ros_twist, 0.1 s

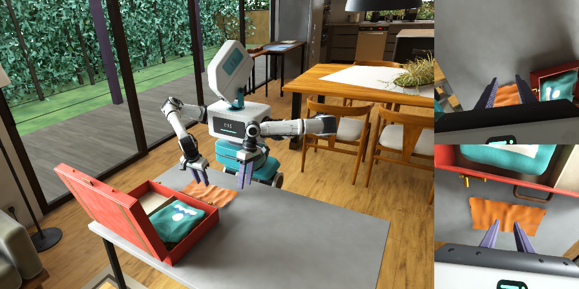R 416 15 870, -29 -1 -96, 3 -100 0, 40. L 383 236 917, 20 -7 -98, 98 -4 20, 50. Base. Camera 1317 820 1672, -71 -55 -45, -58 81 -7

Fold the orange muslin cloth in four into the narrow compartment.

right_twist: {linear: {x: 0.000, y: 0.000, z: 0.000}, angular: {x: 0.00, y: 0.00, z: 0.00}}
right_gripper: {position: 0.040}
left_twist: {linear: {x: -0.048, y: -0.029, z: -0.027}, angular: {x: 0.14, y: 0.13, z: -0.55}}
left_gripper: {position: 0.050}
cmd_vel: {linear: {x: 0.000, y: 0.000}, angular: {z: 0.00}}
